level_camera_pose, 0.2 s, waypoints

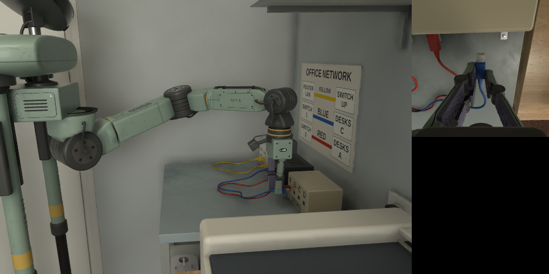R 197 363 890, 0 100 0, 6 0 -100, 14. Base. Camera 441, 0 23 97, 100 2 0
R549591473500600500506500400014 B500500500

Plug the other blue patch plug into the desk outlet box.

R552595473500600500509500400000
